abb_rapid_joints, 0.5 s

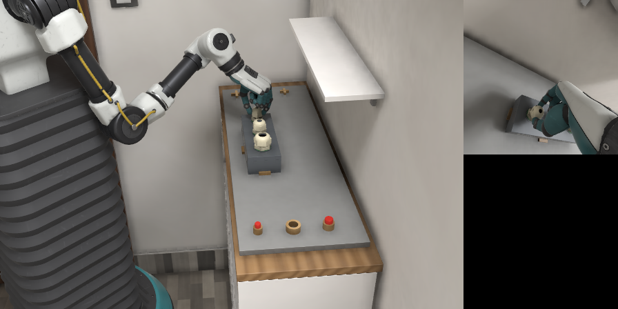R joints 13 10 104 -20 -93 49, 459 -361 101, 1 1 -100, 59 -81 0, 12, tips 15 27 124, 15 65 125, 7 43 66, -10 40 59, -21 40 53. Torso joints 440. Base. Camera -474 -1275 796, 57 62 -54, 72 -69 -3
MoveAbsJ [12.6,9.7,104.1,-19.6,-92.9,49.0], vmax, fine, tool0;
g_MoveTo 11.7;
Set_thumb [14.6,27.3,123.9];
Set_index [15.2,64.6,125.0];
Set_middle [6.9,43.4,65.9];
Set_ring [-9.7,40.2,58.7];
Set_little [-21.0,39.6,52.7];
Set_torso [439.9];
Set_base [0.0,0.0,0.0];

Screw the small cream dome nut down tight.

MoveAbsJ [20.7,4.3,91.7,-33.9,-103.9,72.1], vmax, fine, tool0;
g_MoveTo 12.9;
Set_thumb [14.1,25.1,123.9];
Set_index [15.0,66.7,125.0];
Set_middle [6.9,43.4,65.2];
Set_ring [-9.6,41.0,58.5];
Set_little [-21.2,40.0,52.9];
